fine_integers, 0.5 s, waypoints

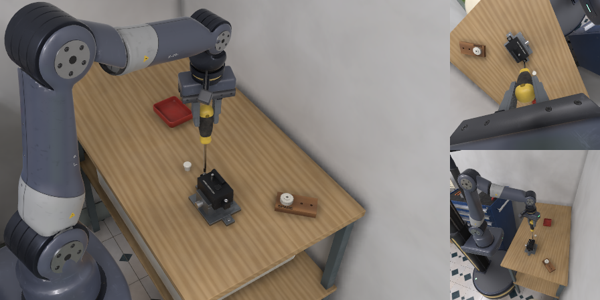R 466 78 244, 2 5 -100, -92 39 0, 31. Base. Camera -57 -607 997, 46 54 -70, 78 -62 4
46642,7830,24389,-17151,25774,417,3104,0,0,0

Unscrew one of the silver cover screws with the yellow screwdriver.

46639,7831,24385,-273,30999,-64,2170,-3,-8,-5
